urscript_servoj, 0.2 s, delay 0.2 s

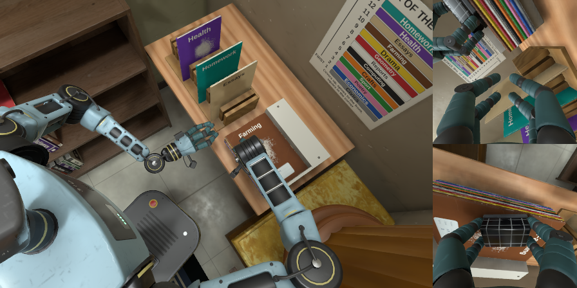R joints 93 41 -115 103 -110 59 161, 519 -148 874, 27 0 -96, 0 100 1, 67, tips 18 -41 132, 19 42 132, -19 42 132, -19 -41 132. L joints 40 29 -98 101 -58 -70 69, 494 15 891, 96 -27 -3, 15 62 -77, 13, tips 19 15 131, 19 -14 131, -19 -14 131, -19 14 131. Torso joints 726. Base. Camera 246 -188 1724, 25 18 -95, 65 -76 3
servoj([1.6151, 0.7073, -2.0149, 1.7981, -1.9254, 1.0309, 2.8086]) # right
rq_move(102) # right
set_thumb([0.018, -0.041, 0.132]) # right
set_index([0.019, 0.042, 0.132]) # right
set_middle([-0.019, 0.042, 0.132]) # right
set_ring([-0.019, -0.041, 0.132]) # right
servoj([0.6995, 0.5055, -1.7141, 1.7695, -1.0063, -1.2190, 1.1959]) # left
rq_move(225) # left
set_thumb([0.019, 0.015, 0.131]) # left
set_index([0.019, -0.014, 0.131]) # left
set_middle([-0.019, -0.014, 0.131]) # left
set_ring([-0.019, 0.014, 0.131]) # left
set_torso([0.726])
set_base([0.000, 0.000, 0.0000])

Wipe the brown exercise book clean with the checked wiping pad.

servoj([1.5943, 0.7636, -2.0046, 1.6321, -1.8517, 1.0046, 2.6833]) # right
rq_move(136) # right
set_thumb([0.018, -0.023, 0.130]) # right
set_index([0.018, 0.010, 0.126]) # right
set_middle([-0.018, 0.010, 0.126]) # right
set_ring([-0.018, -0.010, 0.126]) # right
servoj([0.7598, 0.5666, -1.7663, 1.7865, -1.0073, -1.2289, 0.9004]) # left
rq_move(224) # left
set_index([0.019, -0.015, 0.131]) # left
set_middle([-0.019, -0.015, 0.131]) # left
set_ring([-0.019, 0.015, 0.131]) # left
set_base([0.000, 0.000, -0.0001])
